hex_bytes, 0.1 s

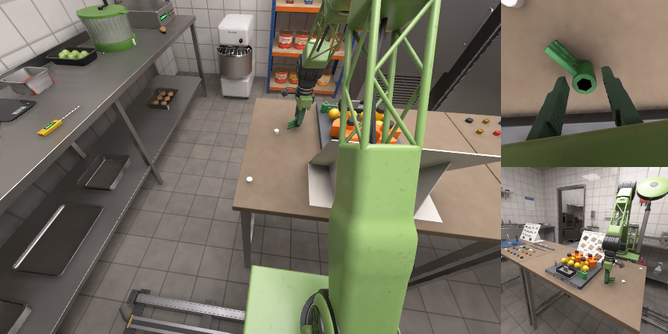R 221 590 781, 0 100 0, -3 0 100, 46. Base. Camera 622, 0 77 64, 100 0 0

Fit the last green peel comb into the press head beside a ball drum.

7FB7FF8268008008008E7800800800
